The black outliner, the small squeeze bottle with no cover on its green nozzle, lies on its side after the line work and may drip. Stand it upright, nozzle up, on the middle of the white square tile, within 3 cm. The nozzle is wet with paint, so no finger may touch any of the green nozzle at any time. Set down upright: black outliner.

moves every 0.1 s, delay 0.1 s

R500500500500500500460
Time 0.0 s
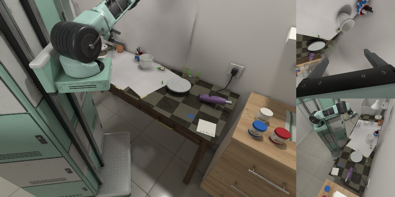C543 R453598509577551538473471592110e476526458

R511503504500502503460
R529509510501504508460
R545515516501506512500
R551519518502507515500
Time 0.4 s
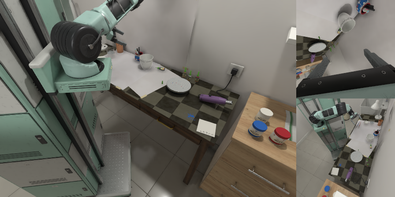C543 R459601512575555536478469593095e479527456

R551522518502507515463
R551524518502507515500
R551527518502507515500
R549528518502507515500
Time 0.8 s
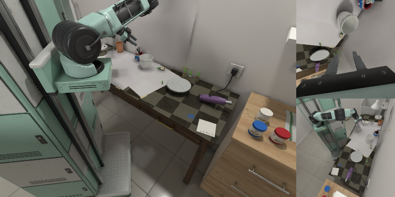C543 R479609519566569530494465593043e494531448

R549529517502507515500
R547530517502507515500
R547532517502507515500
R545534517501507515500
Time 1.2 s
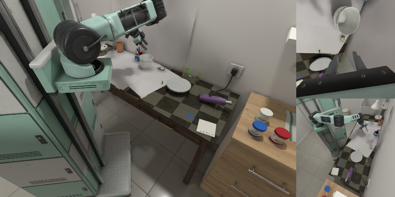C543 R498621526554580526510463592043e504540442

R544535517501507515500
R542536517502507515500
R539538517502507515500
R537541516502507515500
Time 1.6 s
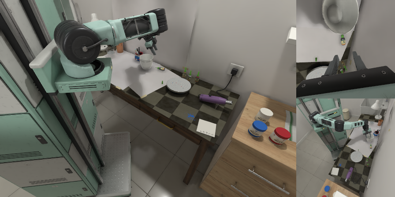C543 R516635532539589522527466590043e507553440

R531543515502506513500
R524543512502504508500
R513532508501502504500
R505517504
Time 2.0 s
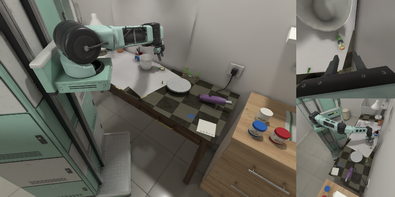C543 R528651537527594522538469587043e501568444

hold
hold
R499499500
hold
hold
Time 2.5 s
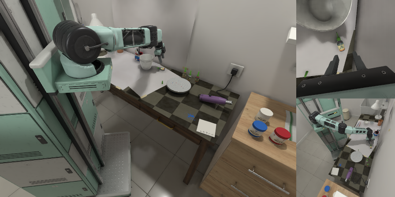C543 R529654538526594522539469587043e497572446

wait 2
R498498500
hold
R498498499
hold
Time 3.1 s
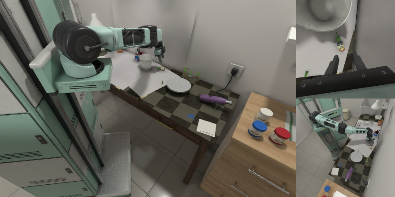C543 R528654538526594522539469587043e497572446

hold
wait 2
R499504500e499507500
R499513500e499515500
R499523500e498523501
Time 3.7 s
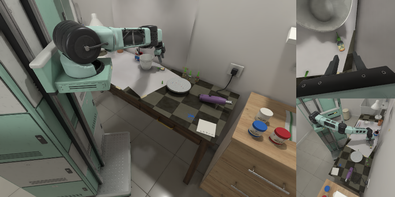C543 R528654538526594522539469587043e498572445

R500527500e498527501
R500526500e498526501
R499524499e499525500
R498519500e500520500
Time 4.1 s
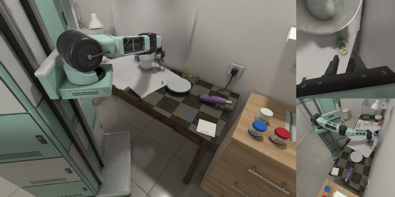C543 R528664538526594522539469587043e497582446

R499514500e503516499
Re503510500
hold
hold
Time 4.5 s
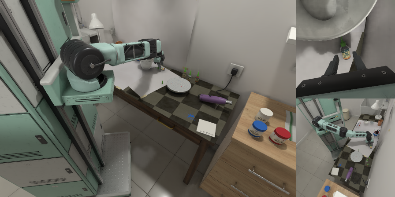C543 R528670538526594522539469587043e497588446

hold
hold
R499501499500500500497
R500506501500500500496
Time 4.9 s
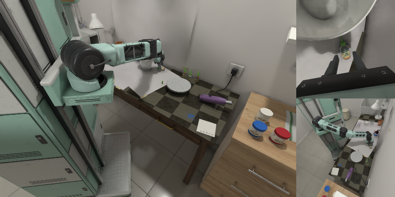C543 R528670538526594522539469587043e497588446

R501512502
R501514503500499499497
R502512503
R502508502
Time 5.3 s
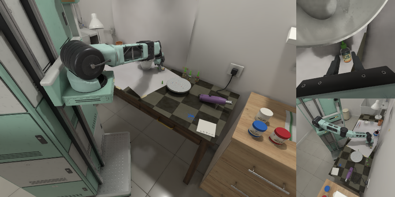C543 R529674539527594522538469587036e494591447

R501506501
hold
hold
R499500500
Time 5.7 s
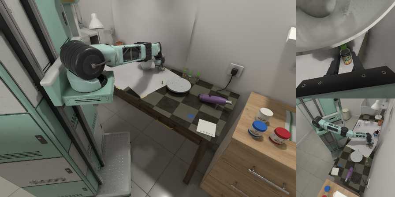C543 R530677539527594522538469587036e490594449

R499500500500500500497
hold
R499500500500500500496
hold
R499500500500500500497
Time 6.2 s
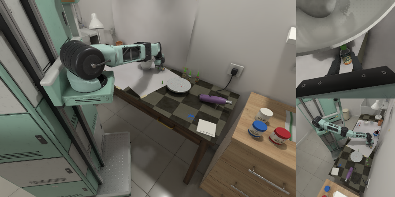C543 R529677539527594521538469587032e490594449

R500499500
R500499500500500500497
hold
R501487499
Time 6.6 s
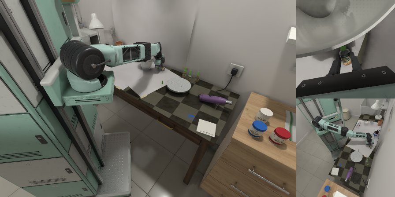C543 R530677539527594521538469587028e489594450

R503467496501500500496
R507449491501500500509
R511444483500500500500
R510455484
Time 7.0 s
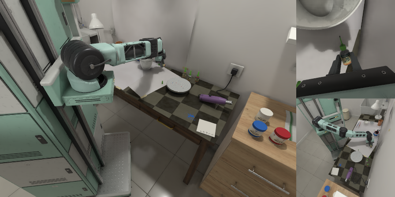C543 R531664537527594522538468587028e498587445

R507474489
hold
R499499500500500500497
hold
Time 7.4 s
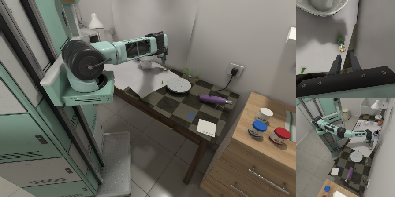C543 R534655534527594522538469587027e507579439

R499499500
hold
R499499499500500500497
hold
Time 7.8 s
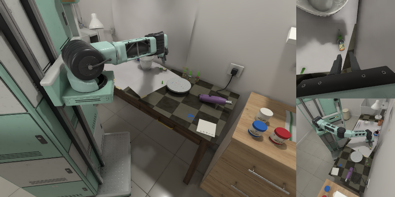C543 R534655534527594522538469587021e506579439

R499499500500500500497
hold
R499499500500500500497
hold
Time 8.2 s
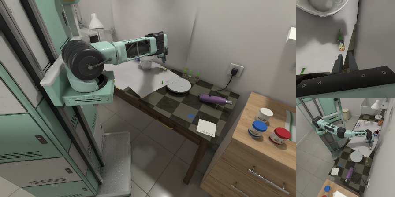C543 R534655534527594522538469587015e506579439

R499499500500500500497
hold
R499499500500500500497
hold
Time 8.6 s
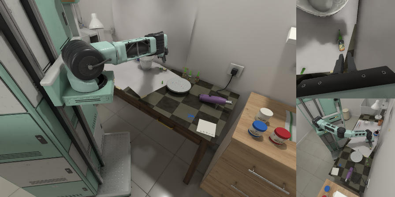C543 R534655534526594522538469587008e506579439

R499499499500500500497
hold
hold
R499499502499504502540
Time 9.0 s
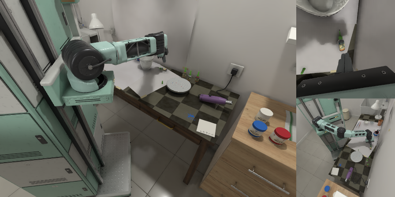C543 R534655534526594522538469587000e506579439

R499499504497507504540
R497499506496509506540
R498499505497509506540
R498499503498506504535
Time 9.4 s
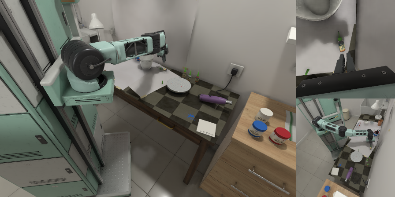C543 R533655536523596516547475585023e501580444

R499500501499503501500
R499499500
hold
hold
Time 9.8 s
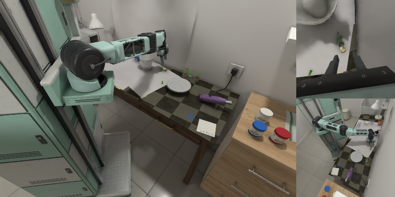C543 R533656536521597514551477583043e497581448

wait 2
R499501500
R499508500e500509500
R499517499e501519500
R499525499e500525500
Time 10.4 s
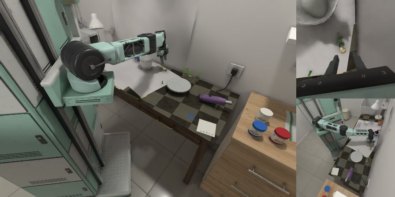C543 R533658536521597514551477583043e496582448

R500527500e498526501
R499525500e498525501
R499520500e500522500
R499511500e503514498
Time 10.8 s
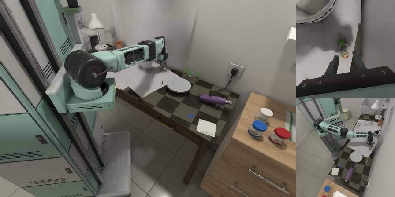C543 R533668536521597514551477583043e496592448

hold
R500499499
hold
hold
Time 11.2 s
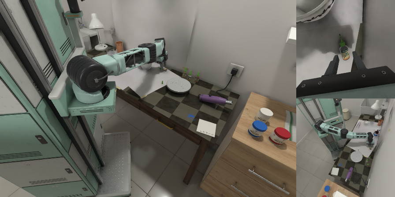C543 R533670536521597514551477583043e497596448

hold
R500507501500500500497
R500514501501500500496
R500517501
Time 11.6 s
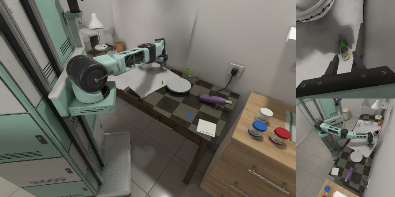C543 R533672536521597514551477583043e496596448

R502512500
R501509501
R501506501500500499497
R500503501
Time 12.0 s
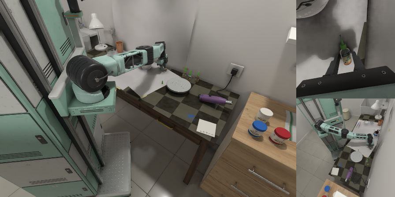C543 R534677537521597515551476583036e493600450

R500501500500500500497
R499500500
R499499500500500500497
hold
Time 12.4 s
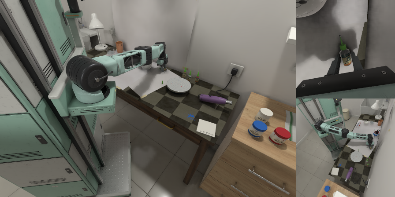C543 R534677537521597515551476583030e491601451

R499499500500500500497
hold
R499499499500500500497
hold
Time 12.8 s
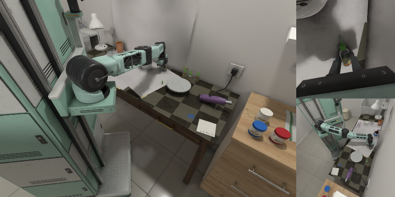C543 R534677537521597515551476583027e491601451

R500498499
R499492500500500500496
R500485500500500500509
R501477498
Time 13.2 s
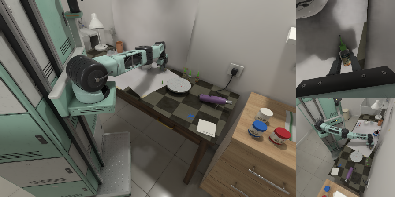C543 R534676537521597515551476583027e492600451

R502472496
R505465490
R508461486
R507472487500500500500
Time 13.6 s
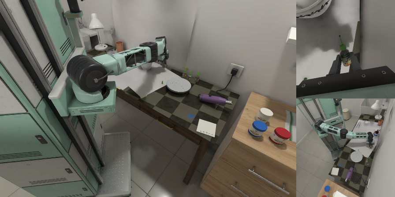C543 R536665535521597515551476583027e499593446

hold
hold
R499499500
hold
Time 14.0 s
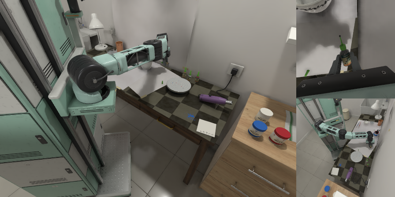C543 R537660532521597515551476583027e505589442

hold
Re498490503
Re497485504
Re496480506
hold
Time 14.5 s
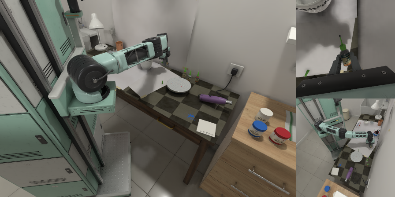C543 R537660533521597515551476583027e504586443

Re493484507
Re492484508
Re490482509
R499499499e491486508
